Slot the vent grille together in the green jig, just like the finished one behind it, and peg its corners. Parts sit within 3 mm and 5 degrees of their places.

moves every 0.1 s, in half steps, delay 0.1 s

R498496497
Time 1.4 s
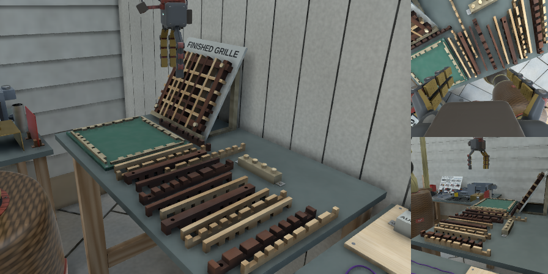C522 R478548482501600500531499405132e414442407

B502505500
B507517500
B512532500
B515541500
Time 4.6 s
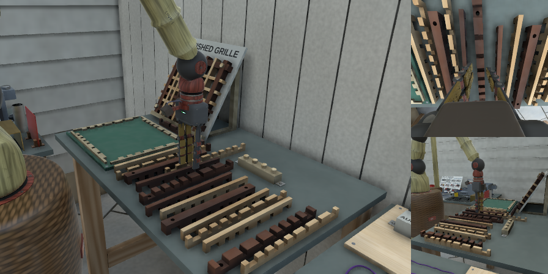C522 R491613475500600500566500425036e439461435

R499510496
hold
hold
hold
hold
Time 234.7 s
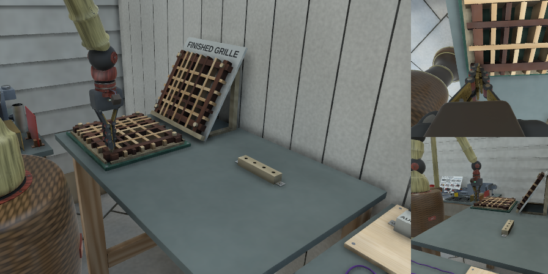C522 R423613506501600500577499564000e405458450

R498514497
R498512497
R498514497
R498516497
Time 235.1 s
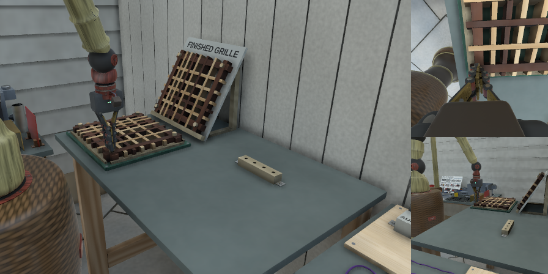C522 R424614506501600500577499564000e405458451

hold
hold
R496474491501500502540
R493432483501500502540
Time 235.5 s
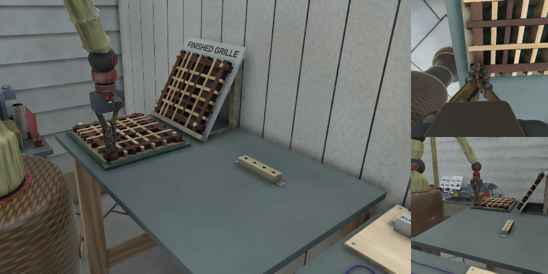C522 R423614506501600500577499564000e405457449

R490402473502500499540
R485400459502500499540
R482410454500500500540
R483422456498500501540
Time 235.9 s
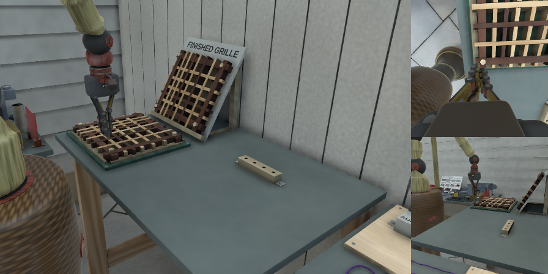C522 R421595500501600501577498564004e399446431

R484436460498500501540
R486448463498500501540
R489464471498500501540
R492476481498500501536
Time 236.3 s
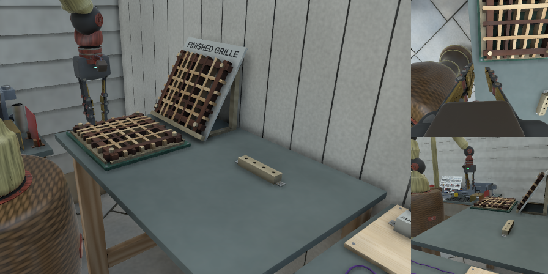C522 R418583492501600501577499564038e396441419

R496486491
hold
hold
R498498497
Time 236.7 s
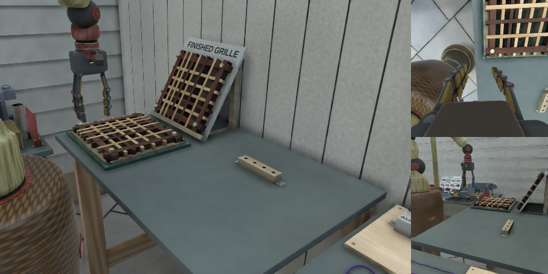C522 R418581490501600500577499564069e395440417

hold
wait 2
R498498497
hold
hold
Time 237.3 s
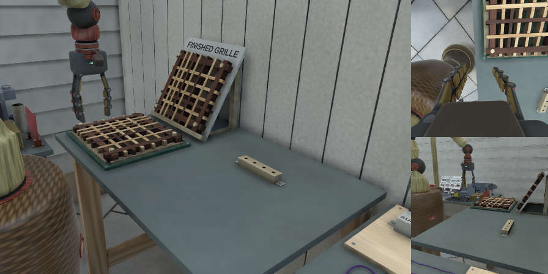C522 R418581490500600500577500564069e395440417

R499496496
hold
hold
hold
hold
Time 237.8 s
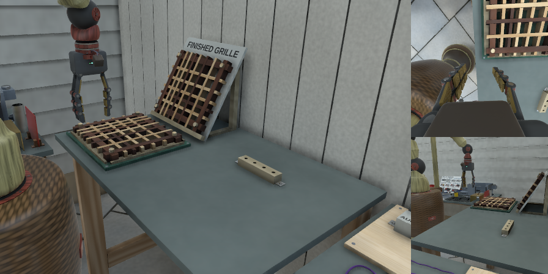C522 R418581490500600500577500564069e395440417

hold
hold
hold
hold
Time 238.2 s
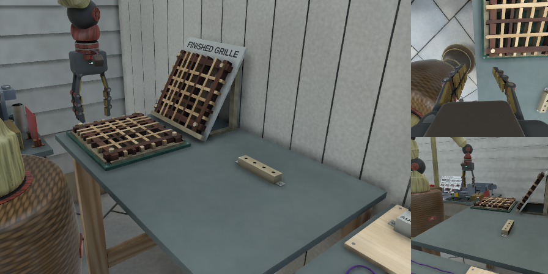C522 R418581490500600500577500564069e395440417

hold
hold
hold
hold
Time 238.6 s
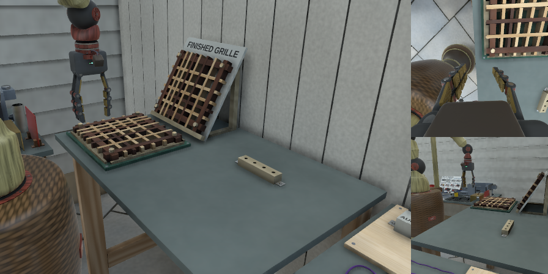C522 R418581490500600500577500564069e395440417

done
